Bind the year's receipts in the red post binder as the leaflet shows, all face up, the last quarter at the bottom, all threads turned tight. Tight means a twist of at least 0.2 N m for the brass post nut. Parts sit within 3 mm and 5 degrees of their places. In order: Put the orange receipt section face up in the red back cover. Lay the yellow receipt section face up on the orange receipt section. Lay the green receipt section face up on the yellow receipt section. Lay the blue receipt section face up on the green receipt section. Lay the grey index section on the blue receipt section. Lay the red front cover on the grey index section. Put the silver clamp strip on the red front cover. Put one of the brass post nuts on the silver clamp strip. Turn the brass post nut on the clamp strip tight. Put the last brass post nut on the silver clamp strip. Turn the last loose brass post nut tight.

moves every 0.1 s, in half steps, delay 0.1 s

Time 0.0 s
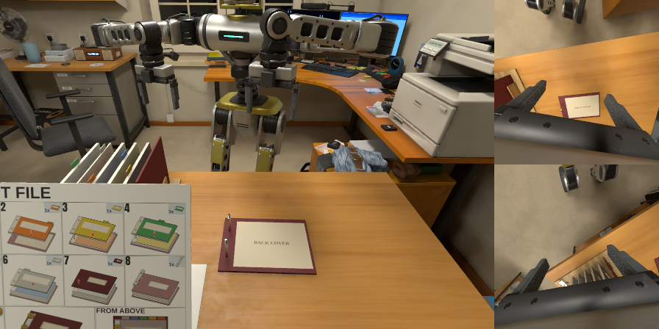C534 R427582458500600500593500463110e374535506 L514572417500600500593500463110e583528437

hold
B505500502
B519500508
B534500515
B544501519
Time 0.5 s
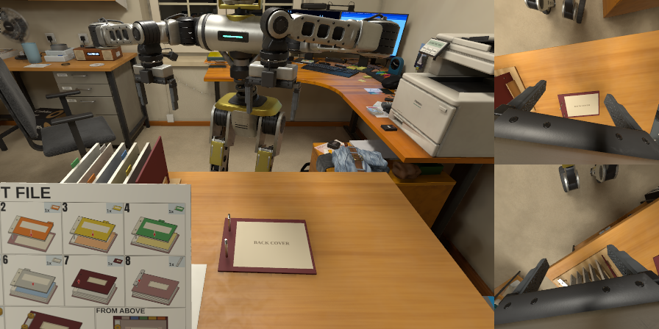C534 R426582451500600500594500465110e372535497 L514572411500600500594500465110e582528432

B543501519
B533501514
B516500507
hold
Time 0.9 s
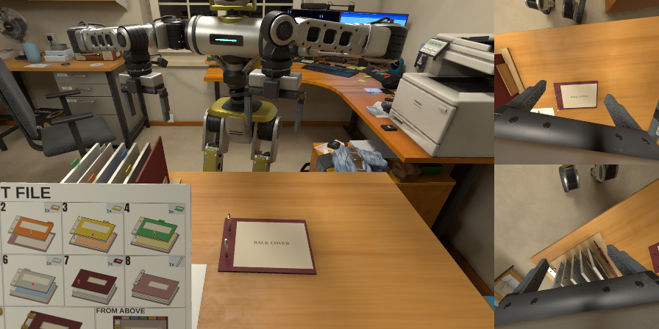C534 R425582433500600500595500469110e368535478 L514572397500600500595500469110e581528422

hold
hold
hold
hold
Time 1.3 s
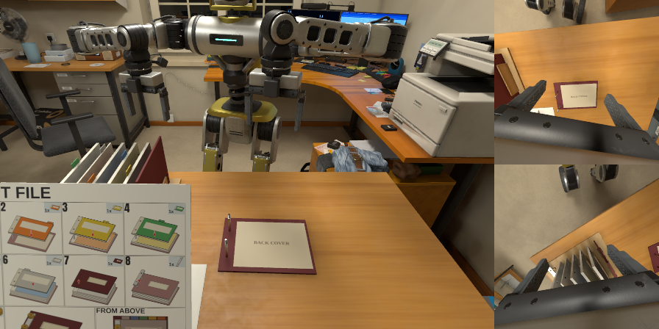C534 R425582435500600500595500469110e369535479 L514572398500600500595500469110e581528423

hold
hold
R500510500e500510500 L500510500e500510500
R500526500e500526500 L500526500e500526500
R500538500e500538500 L500538500e500538500
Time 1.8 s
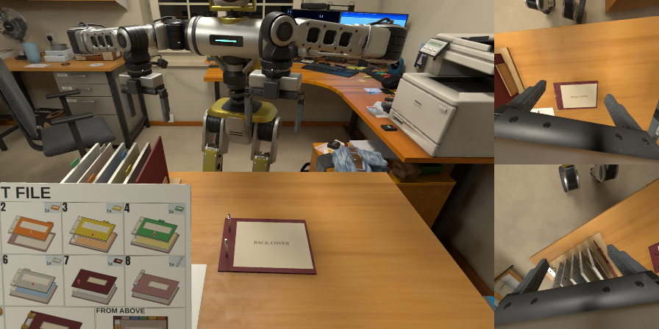C534 R425585435500600500595500469110e369538479 L514575398500600500595500469110e581530423

R500540500e500540500 L500540500e500540500
R500532500e500532500 L500532500e500532500
Re500516500 Le500518500
hold
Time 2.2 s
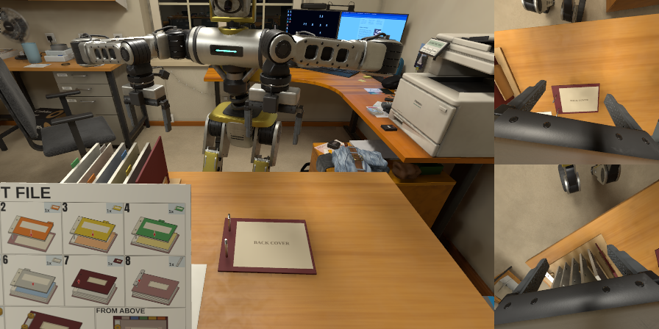C534 R425591435500600500595500469110e369544479 L514581398500600500595500469110e581537423

R500500500
hold
hold
R498496493498510499460 L500500497502490504460
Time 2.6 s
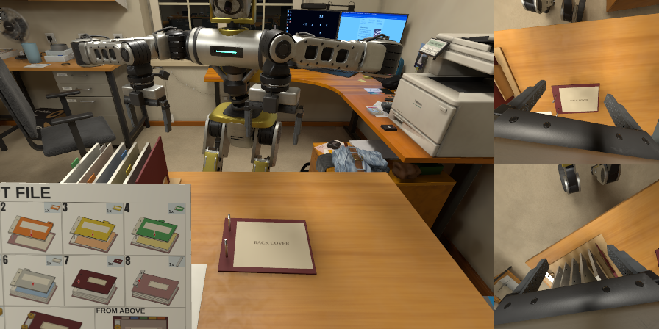C534 R425591435500600500595500469110e369544479 L514581398500600500595500469110e581537423

R496490486497524500460 L499498494502478507460
R494482476494540501460 L498496490505464512460
R490476468493554499460 L496496486510452516464
R487474463493564496460 L497494482513440519500
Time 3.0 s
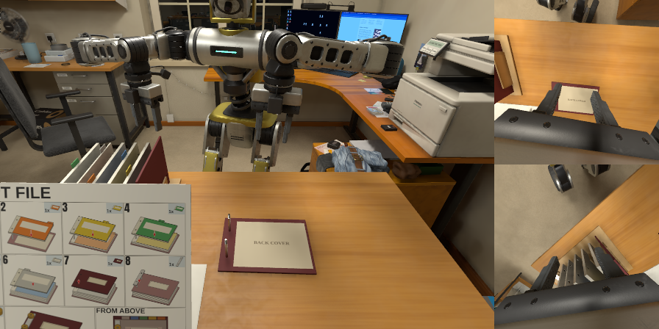C534 R423588430500600496583498444037e369543478 L514580396491600503599509494033e583538424

R486476460491570495485 L497492482516436518500
R486478460491572495500 L495490481519434518500
R486480460489572494500 L495492481522434518500
R486482457491572492500 L497492482524436518500e514500511
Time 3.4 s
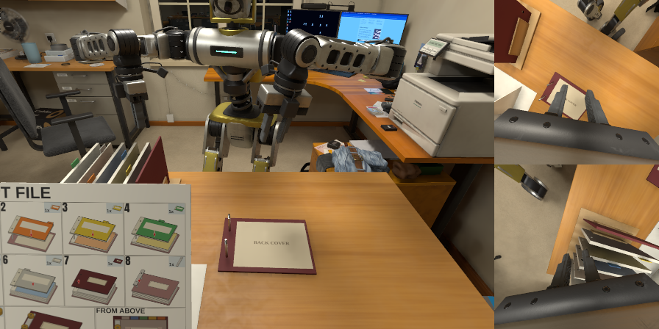C534 R421583421500599490544491411022e370541477 L513579392475597508588519543034e586539426

R486484457491572490500 L497490482527436517500
R488488459491570490500 L495488481530436514500
R486492460491570490500 L495490481533438514500
R485494459490572487500 L495492481535440514500
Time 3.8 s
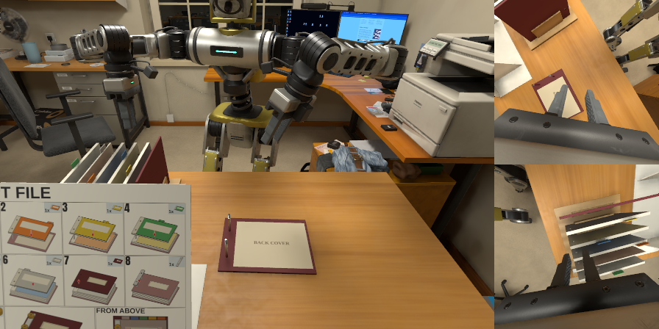C534 R418580412501599483492483402022e371541475 L512576388459590513557514581034e588540428

R486498460490572487500e503494497 L498490480538442514500
R488500459492570485500e504496495 L497488482539442512500
R486502457490570484500e504502493 L497488482542444512500e505500507
R485504459490570481500e505512491 L497490482545446511500
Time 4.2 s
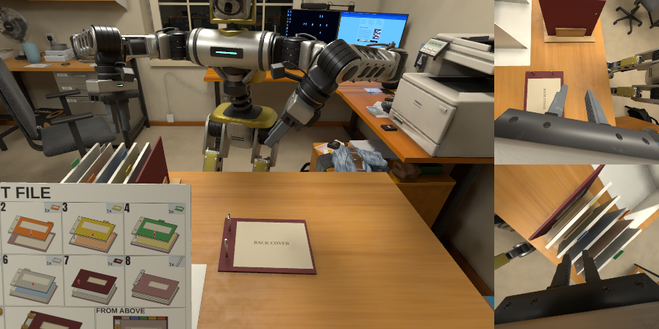C534 R415580403501597476442481421022e372541474 L512574384444581518517490598034e589541429

R486508460490570481500e505512491 L497488479546448510500e500494500
R486512460491570480500 L498492480550450508500e498510499
R488514459491568480500 L497490482552452507500e497514497
R486516460491564480500 L497488482553454508500e495506496
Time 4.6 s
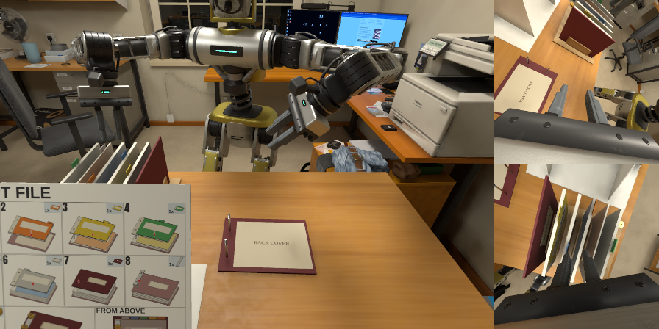C534 R412582395501595469408489461022e374544472 L511572380431569521482455588034e589542428

R487514466493558481500 L497486479555456506500
R490512474493544484500 L498488480557458506500
R494508482496528489500 L498488480560460506500
R498504493497514495500 L498488480560464506500
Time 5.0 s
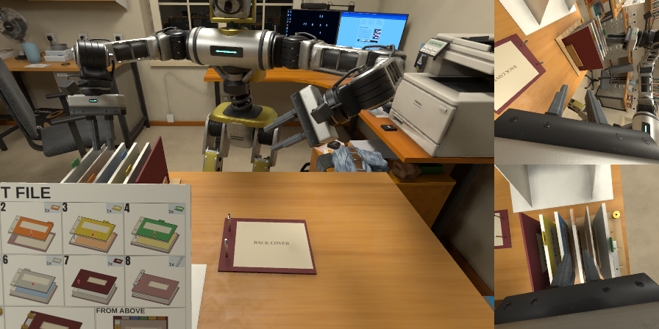C534 R410585389502594465400499494022e375546470 L511569376420555525463423552034e587543427

R500502497 L498488480561466504500
L500488482564468504500
R500500500 L498488480564470504500
L498488480566474502500
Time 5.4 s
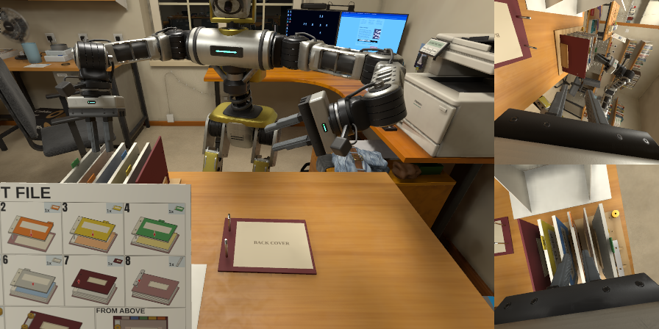C534 R410585388501593464400500496022e375546470 L511566372412540527459409502034e584545424

L500486482567478504500
L501486480567480504500
L501486480568482502500
L500488482566486502500
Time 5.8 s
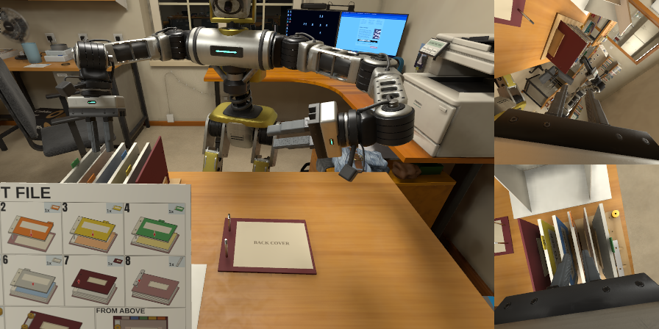C534 R410585388501593464400500496022e375546470 L511563367407523529465419452034e580547421

L498490483558490502500
L500492487544492500500
L499494492530496501500
L501498496514498502500
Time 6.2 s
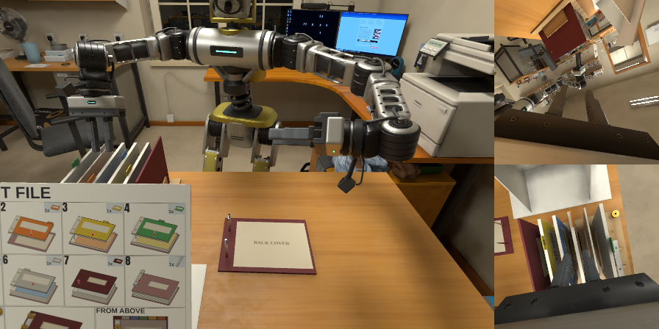C534 R410585388501593464400500496022e375546470 L511561365405511529470440426034e577549419

hold
L500500500500500500500
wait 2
R500512500
R500526500
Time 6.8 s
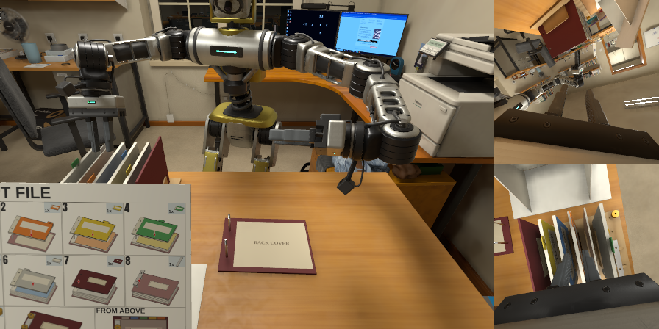C534 R410585388501593464400500496022e375547470 L511561364405510529471441425034e576549419

R500540500
R500546500
R502548501
R502548501
